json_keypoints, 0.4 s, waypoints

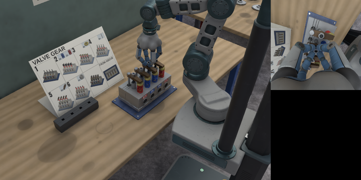R 414 -46 196, 0 0 -100, -81 58 0, 13, tips 0 -15 157, 16 0 157, 0 17 157, -16 0 157. Base. Camera -172 883 996, 43 -61 -67, -82 -58 -1
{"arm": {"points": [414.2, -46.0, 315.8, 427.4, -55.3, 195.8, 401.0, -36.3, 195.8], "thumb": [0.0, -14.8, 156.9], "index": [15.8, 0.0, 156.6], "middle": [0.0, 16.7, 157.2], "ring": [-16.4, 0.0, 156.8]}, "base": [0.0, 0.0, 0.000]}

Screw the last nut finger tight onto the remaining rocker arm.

{"arm": {"points": [413.1, -46.6, 315.2, 413.8, -56.5, 195.2, 413.2, -36.3, 195.3], "thumb": [0.0, -7.0, 153.1], "index": [3.8, 0.0, 150.7], "middle": [-1.0, 0.8, 148.7], "ring": [-2.1, 0.0, 149.0]}}
